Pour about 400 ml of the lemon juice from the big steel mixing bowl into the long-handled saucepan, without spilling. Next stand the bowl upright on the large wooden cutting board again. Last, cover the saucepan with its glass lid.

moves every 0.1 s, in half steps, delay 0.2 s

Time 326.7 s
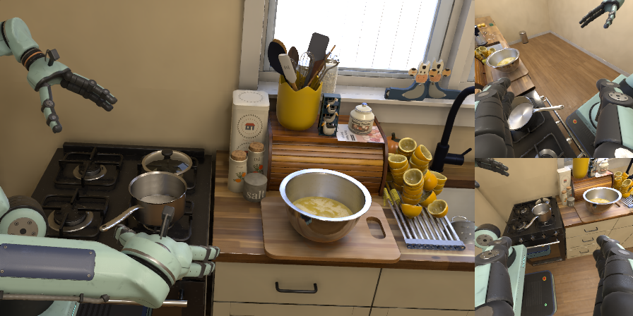C531 R477669451501553585597521486152t500408677i515590678m485590678e392616370 L411658563572553455448499415152t500592677i515409678m485409678e317633518

hold
L506502501t500496500i500504500m500504500
L517504504502502499500t500493500i500508500m500508500
L535510508504502499500t500490500i500510500m500510500
L553516511507502498500t500489500i500510500m500510500
L572522515511504497500t500491500i500510500m500510500
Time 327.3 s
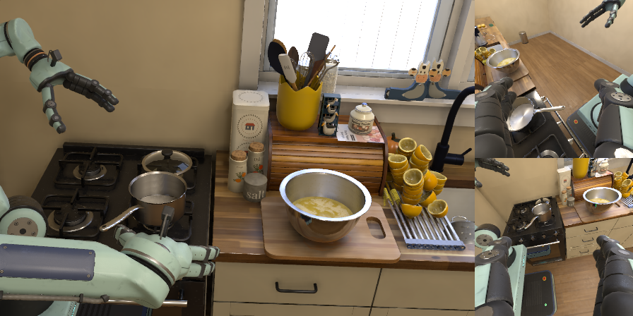C531 R477669451501553585597521486152t500408677i515590678m485590678e392616370 L413659563572553455447501415149t500587677i515416678m485416678e318632519

L590528520514506495500t500493500i500511500m500511500
L599532524516506494500t500494500i500511500m500511500
L603534525518506492500t500494500i500504500m500504500
L602534523518506492500t500493500i500504500m500504500
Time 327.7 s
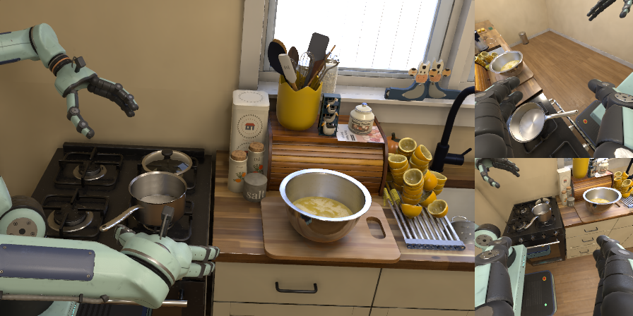C531 R477669451501553585597521486152t500408677i515590678m485590678e392616370 L432665568571555457443510418122t500575677i515430678m485430678e328626528

L602534523520506493500t500502500
L603536525523508491500t500495501i500509500m500509500
L603536525523508489500t500501500i500501500m500501500
L601538524523508489500t500496499
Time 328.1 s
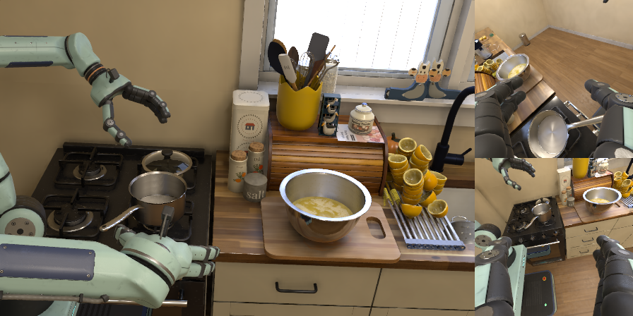C531 R477669451501553585597521486152t500408677i515590678m485590678e392616370 L451671572571557460439522424115t500571677i515434678m485434678e337623536

L599540524525508490500t500494500i500502500m500502500
L600540522527508490500t500498500i500499500m500499500
L599540524528508488500
L599542524530510489500
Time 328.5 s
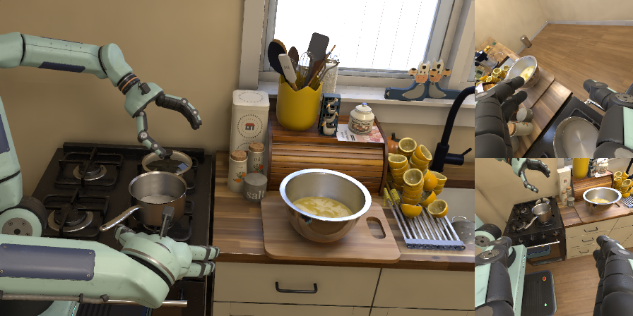C531 R477669451501553585597521486152t500408677i515590678m485590678e392616370 L473679577572559464436538434107t500566677i515436678m485436678e353620547

L599544524530512489500t500501499
L599544524532512487500
L598544522532512485500
L594544521534512486500
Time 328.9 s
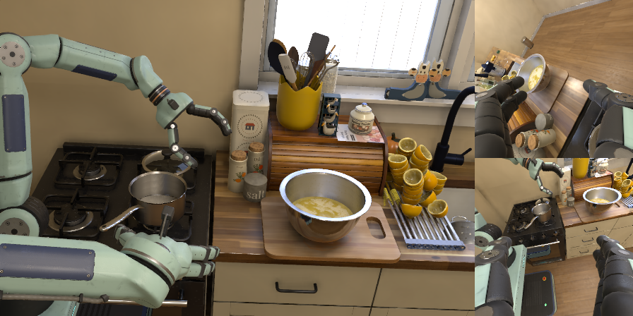C531 R477669451501553585597521486152t500408677i515590678m485590678e392616370 L494688582574560469434555449109t500567677i515435678m485435678e371618553

L591544522534512486500
L589544524534512486500
L585544523534512486500
L582544520534514488500
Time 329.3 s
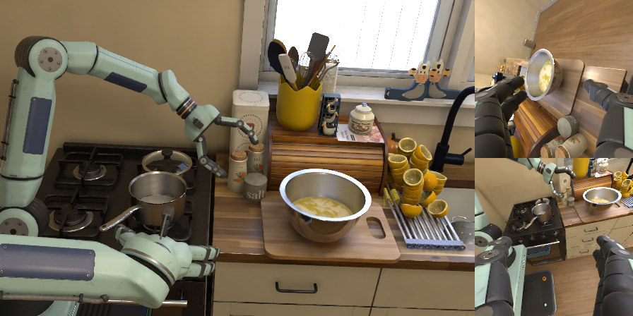C531 R477669451501553585597521486152t500408677i515590678m485590678e392616370 L513697586577560476436571471109t500567676i515435678m485435678e392620556

L578542519534514488500
L572538517532512487500
L562532515526508488500
L544522513519506490500
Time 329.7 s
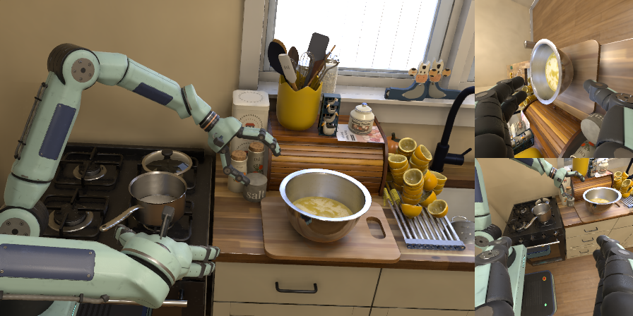C531 R477669451501553585597521486152t500408677i515590678m485590678e392616370 L531707590579558481440580496109t500567676i515435678m485435678e410624557

L529514509514504493500
L515506506509502496500
L508502502
hold
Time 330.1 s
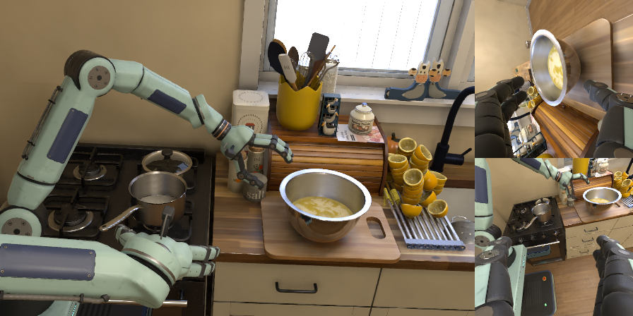C531 R477669451501553585597521486152t500408677i515590678m485590678e392616370 L539711593581556485445583509109t500567676i515435678m485435678e419629559

hold
hold
L502504500
L506512499499500498500
L515522499499500496500
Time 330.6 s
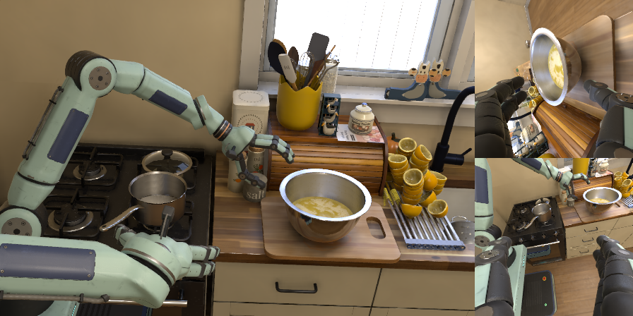C531 R477669451501553585597521486152t500408677i515590678m485590678e392616370 L540711593582556485445583510109t500567676i515435678m485435678e419629559

L521532499498500491500
L528542496498500489500
L532552497498500489500
L534554496498500489500
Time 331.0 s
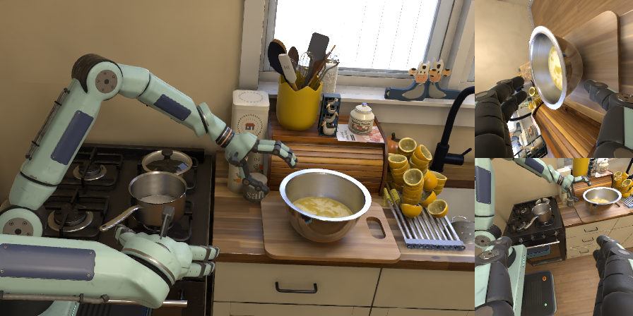C531 R477669451501553585597521486152t500408677i515590678m485590678e392616370 L543717592584552484449585509109t500567676i515435678m485435678e422632561

L536552496498500489500
L536548494498498491500
L534544494499498494500
L528534494
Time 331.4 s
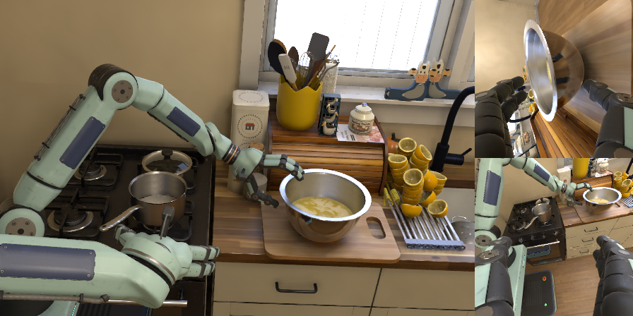C531 R477669451501553585597521486152t500408677i515590678m485590678e392616370 L551728592587546484455589508109t500567676i515435678m485435678e431639565

L522524495500500498500
L515518496
L511512497
L506506499
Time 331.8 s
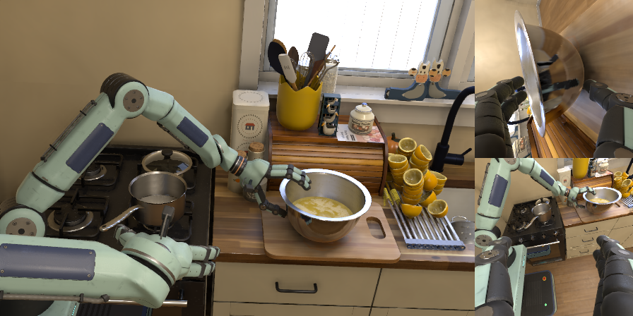C531 R477669451501553585597521486152t500408677i515590678m485590678e392616370 L557735590588544484457590508109t500567676i515435678m485435678e437646567

hold
hold
hold
Lt500478501i500517501m500517501
hold
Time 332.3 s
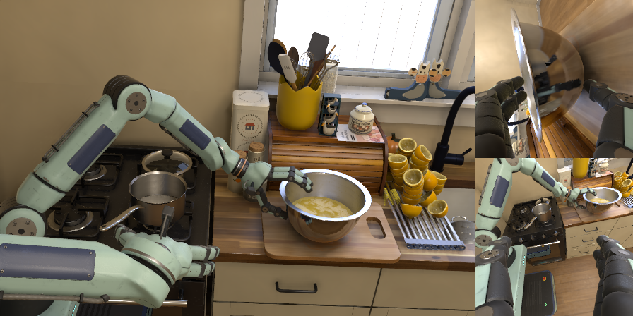C531 R477669451501553585597521486152t500408677i515590678m485590678e392616370 L558736590588544484457590508109t500567676i515435678m485435678e439647567

Lt500478500i500517500m500517500
Lt500510499i500517499m500517499
Lt500498499i500517498m500517498
Lt500479498i500517498m500517498
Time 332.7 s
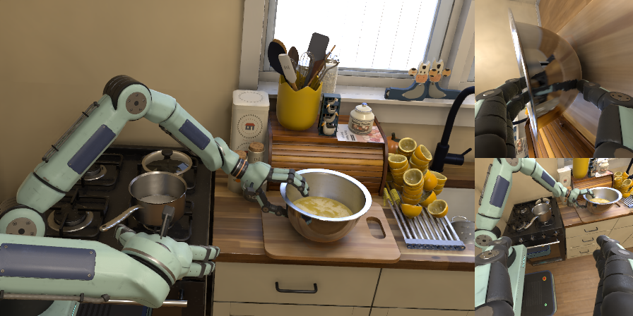C531 R477669451501553585597521486152t500408677i515590678m485590678e392616370 L557737591588544484456590508078t500553678i515452679m485452679e439647567

Lt500476499i500516497m500516497
Lt500476498i500516496m500516496
Lt500476495i500516495m500516495
Lt500477494i500515494m500515494
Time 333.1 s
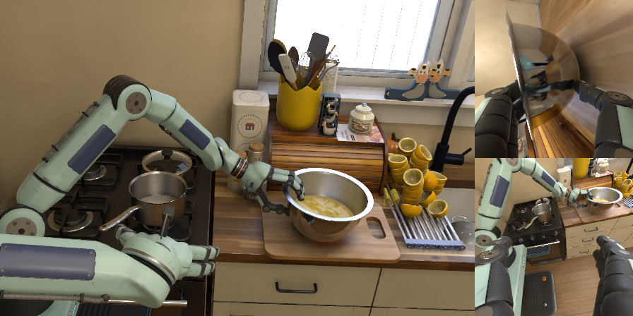C531 R477669451501553585597521486152t500408677i515590678m485590678e392616370 L557737591588544484456590508049t500544677i515472676m485472676e439647567

Lt500479495i500515494m500515494
Lt500488498i500514493m500514493
Lt500491497i500510498m500510498
Lt500494497i500514492m500514492
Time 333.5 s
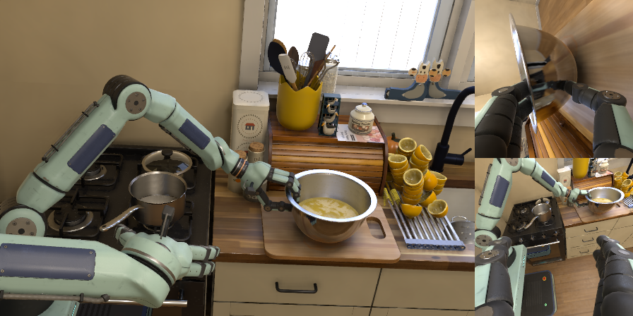C531 R477669451501553585597521486152t500408677i515590678m485590678e392616370 L557736591588545484456589508021t500531674i515487671m485487671e439647567

Lt500496496i500514492m500514492
Lt500498497i500513493m500513493
hold
hold
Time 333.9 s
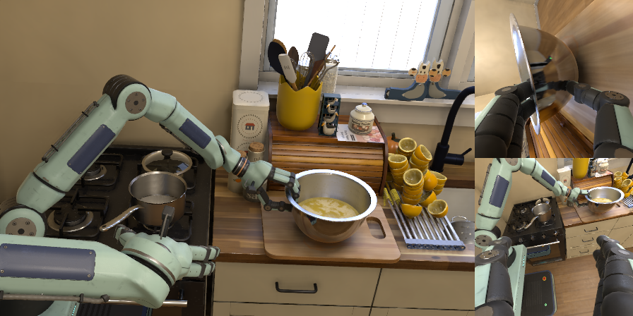C531 R477669451501553585597521486152t500408677i515590678m485590678e392616370 L558736590588546484455589508018t500535674i515495667m485494667e439647566

Lt500493501i501508496m499508496
L498504501t500490502i501508496m499509495
hold
Lt500497500
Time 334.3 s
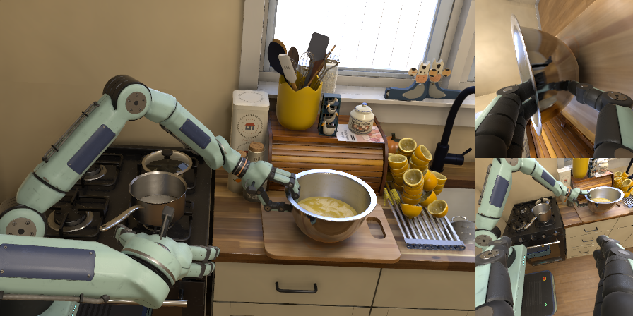C531 R477669451501553585597521486152t500408677i515590678m485590678e392616370 L558735590588545484456589508017t500537674i515496667m485497666e439647566

Lt500494497
L502500500
Lt500491496
Lt500488496
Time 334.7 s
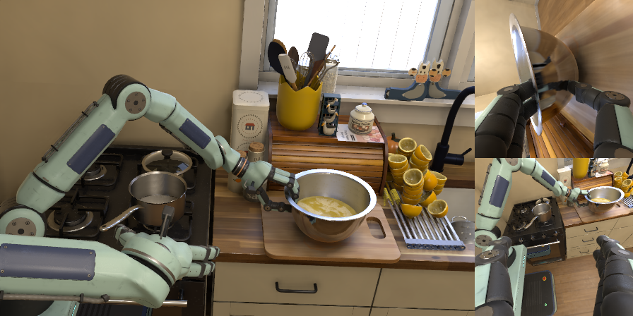C531 R477669451501553585597521486152t500408677i515590678m485590678e392616370 L558736590588545484455589508017t500536674i515497667m485497667e439647566

L498500501t500486496
L498496501
L498490501499500496500
L498482501498500493500
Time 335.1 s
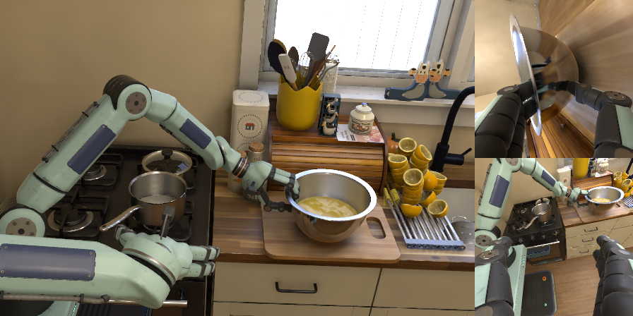C531 R477669451501553585597521486152t500408677i515590678m485590678e392616370 L558736590588545484456589508016t500535673i515497667m485497667e439647566

L498470501498500491500
L498458501498500489500t500498503
L498446500499500487500t500494503
L498446500497500487500t500489502
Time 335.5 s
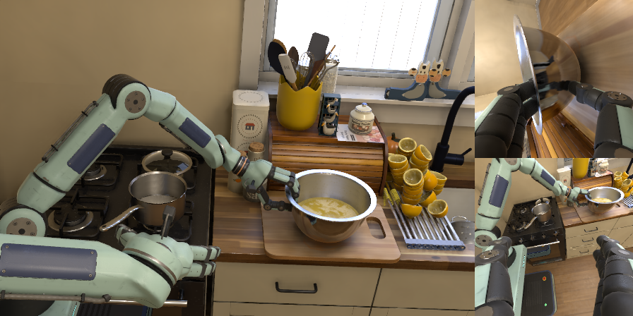C531 R477669451501553585597521486152t500408677i515590678m485590678e392616370 L558734590588544484456590508019t500538674i515497667m485497667e438646566

L498446501497500487500t500482499
L498448501t500479498
L499450498497500487500t500480498
L499462496497500485500
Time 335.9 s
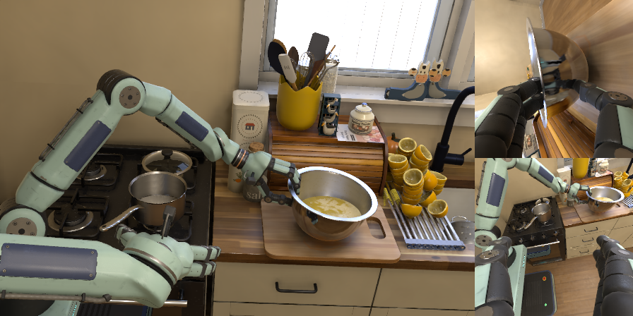C531 R478669451501553585597521486152t500408677i515590678m485590678e392616370 L557726591589542484458591507031t500548678i515495670m485495669e435643565

L499476498496502483500
L498482500
hold
L498488500497500485500
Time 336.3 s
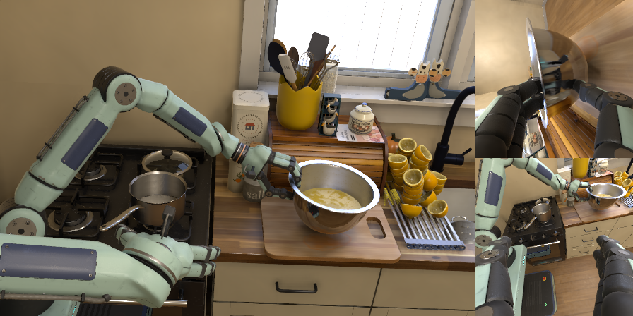C531 R478669451501553585597521486152t500408677i515590678m485590678e392616370 L558721591590539483461592507031t500548677i515495670m485495669e433641565

L499488498498500483500
hold
L499490498497500485500
hold
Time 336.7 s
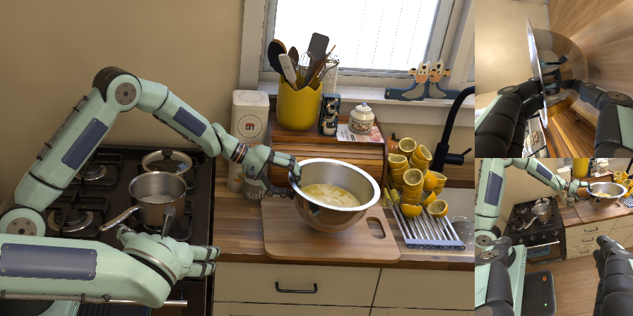C531 R478669451501553585597521486152t500408677i515590678m485590678e392616370 L558720591591538484463593507031t500548677i515495670m485495669e433641565

hold
L497490497497502487500
hold
hold
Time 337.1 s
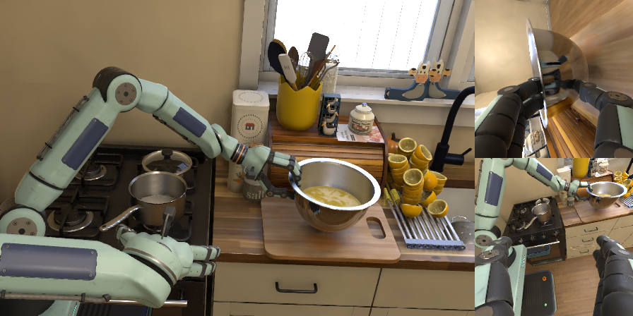C531 R477669451501553585597521486152t500408677i515590678m485590678e392616370 L558720591592537484464593507031t500548677i515495670m485495669e433641566

L496488499
L492484500
L484480500
L476476498497502485500
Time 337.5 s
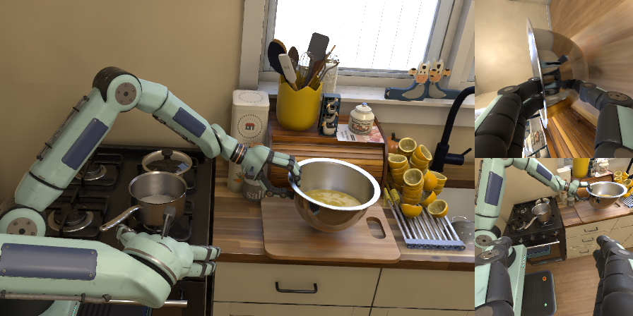C531 R478669451501553585597521486152t500408677i515590678m485590678e392616370 L557720591592536483464593507031t500548677i515495670m485495669e432641566

L467470500
L456462502
L446456503497502487500
L433452504496502485500
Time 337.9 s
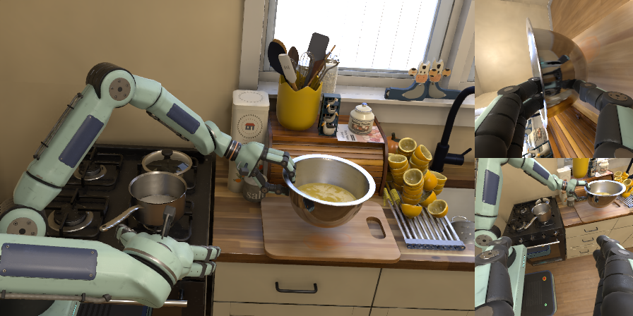C531 R478669451501553585597521486152t500408677i515590678m485590678e392616370 L552716591592535483466594507031t500548677i515495670m485495669e429639566

L425448504
L417446505497504485500
L410446505
L404452506497502487500
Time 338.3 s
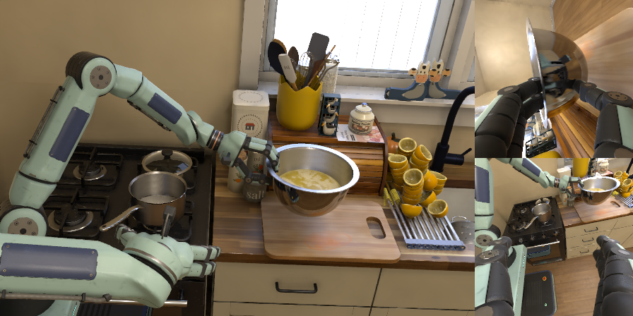C531 R477669451501553585597521486152t500408677i515590678m485590678e392616370 L538708592593533483467594506031t500548677i515495670m485495669e417632565

L402458505495502486500
L398464504
L398470504
L396476506498500489500
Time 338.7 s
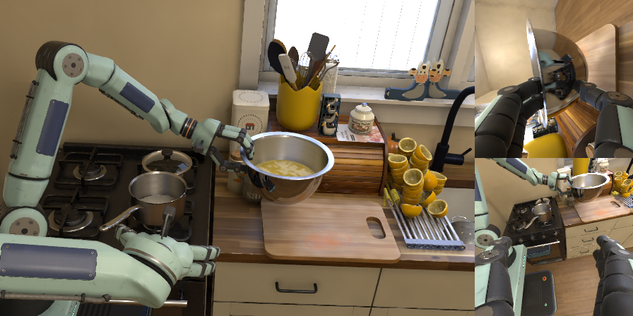C531 R477669451501553585597521486152t500408677i515590678m485590678e392616370 L518700594593532482469595506031t500548677i515495670m485495669e401624562

L396480506498500491500
L394484505496500491500
L394488503496500491500
L394490503
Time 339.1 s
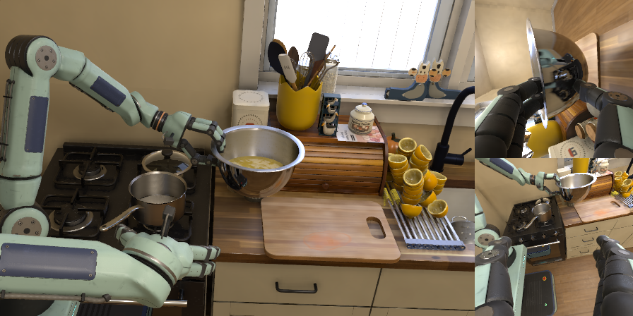C531 R477669451501553585597521486152t500408677i515590678m485590678e392616370 L497697596593533483468595506031t500548677i515495670m485495669e386620557

L394490503498500491500
L394490505498498491500
L394492505498498491500
L394492505
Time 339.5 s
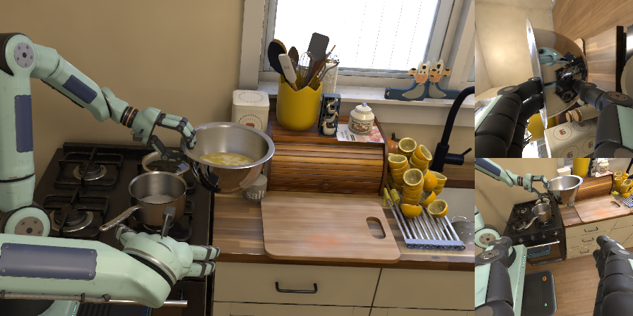C531 R477669451501553585597521486152t500408677i515590678m485590678e392616370 L475696597593534484466594505031t500548677i515495670m485495669e374617551

L394492503496500491500
L394490503496498491500e459496476
L394490503498498491500e461498476
L392490505e471498483
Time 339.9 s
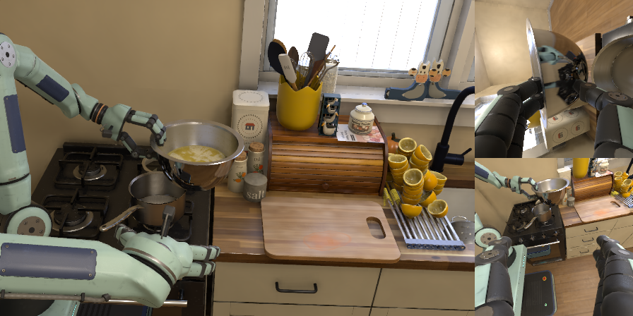C531 R477669451501553585597521486152t500408677i515590678m485590678e392616370 L453696598592535486465594505031t500548677i515495670m485495669e366616544

L394492505496500491500e481498487
L396492506496500491500e483498492
L396492504496500491500e484498496
L394492505498500491500e468502496
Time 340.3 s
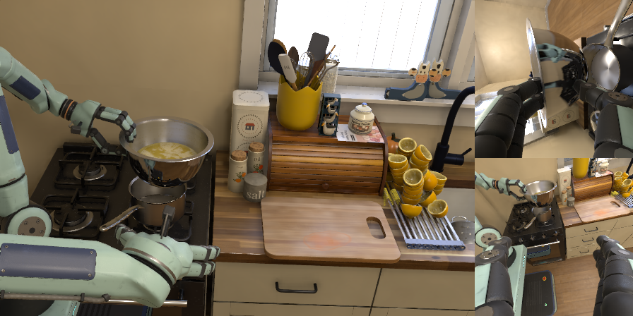C531 R477669451501553585597521486152t500408677i515590678m485590678e392617370 L431695600592537487463593504031t500548677i515495670m485495669e358616538

L394492503498500491500e439512489
L399490502497500495500e414520479
L406490504496498499500e417522476
L421490503497498503500e446514477
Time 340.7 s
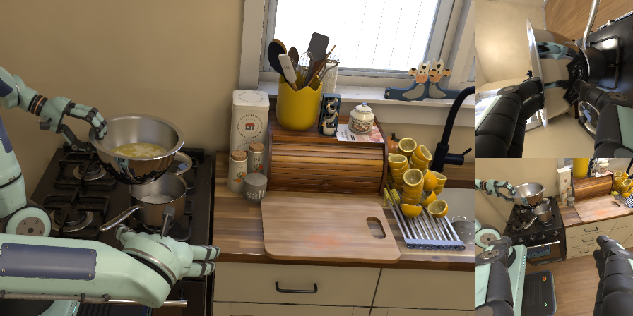C531 R477669451501553585597521486152t500408677i515590678m485590678e392617370 L406695601591541489460591504031t500548677i515495670m485495669e346618534

L440490502498500508500e479504476
L461488501499500512500e501494478
L479486501500500516500e511490478
L496486499499500514500e517488481
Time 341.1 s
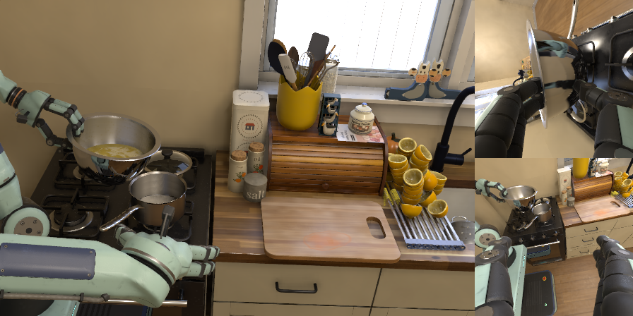C531 R477669451501553585597521486152t500408677i515590678m485590678e392617370 L392694602585553490448585504031t500548677i515495670m485495669e343619529

L509488498499502512500e516490483
L513490497500502508500e512494484
L513492497499502506500e507496487
L509494498500500502500e504496491
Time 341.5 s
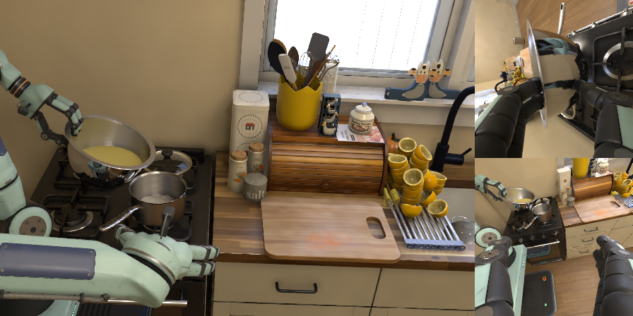C531 R477669451501553584597521486152t500408677i515590678m485590678e392616370 L393694602575566491434575504031t500548677i515494670m485495669e348617526

L509498498500500498500e501496494
L505500497499500496500e499498496
L503500497499500496500e499500498
L500498498e496500499
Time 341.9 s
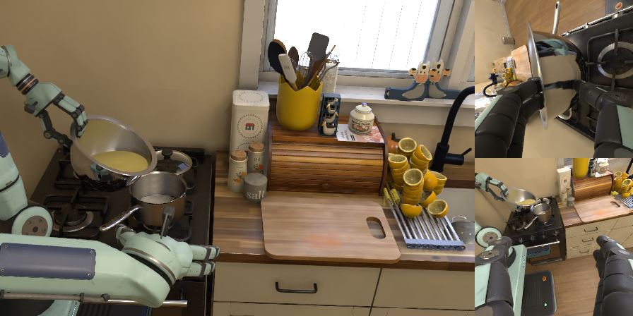C531 R477669451501553585597521486152t500408677i515590678m485590678e392616370 L395695602569572491428570505031t500548677i515494670m485495669e351615525

L500496498e494500499
L501496496498502491500e492502500
Le492502500
Le492502498
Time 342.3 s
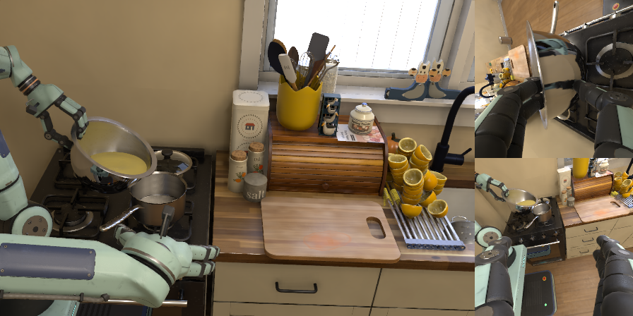C531 R477669451501553585597521486152t500408677i515590678m485590678e392616370 L395696602568573492427568505031t500548678i515494670m485495669e352615524

Le494500499
Le494500499
Le494500499
Le494500499
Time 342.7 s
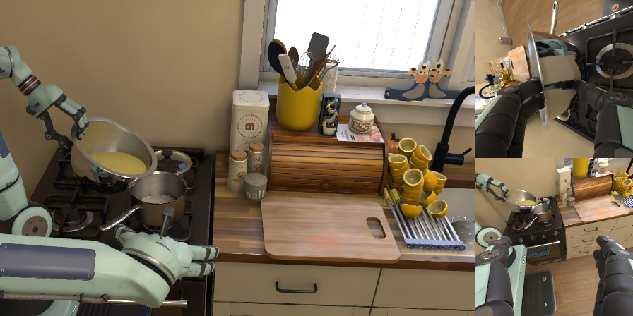C531 R477669451501553585597521486152t500408677i515590678m485590678e392617370 L395696602567573491427568505031t500548678i515494670m485496669e352615525

Le494500499
Le494500499
Le494500499
Le494500499
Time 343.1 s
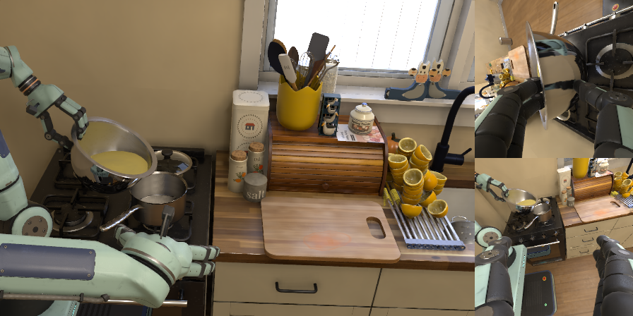C531 R477669451501553585597521486152t500408677i515590678m485590678e392617370 L395696602567573491427568505031t500548678i515494670m485496669e352615525

L500492498500500492500e494500499
Le494500499
Le494500499
Le492502500
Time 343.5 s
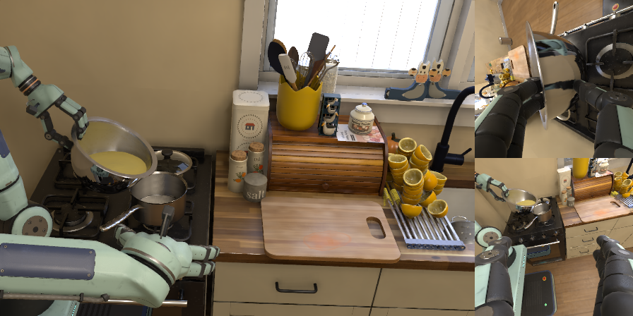C531 R477669451501553585597521486152t500408677i515590678m485590678e392617370 L395696602567573491427568505031t500548678i515494670m485496669e352615525

Le492502500
Le492502500
Le492502500
Le492502500
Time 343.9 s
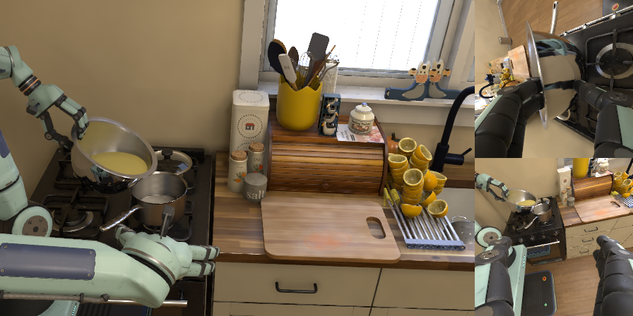C531 R477669451501553585597521486152t500408677i515590678m485590678e392616370 L395696602567573491427568505031t500548678i515494670m485496669e352615524

Le492502500
Le492502500
L502492499e494500499
L504490499499500494500e495500497
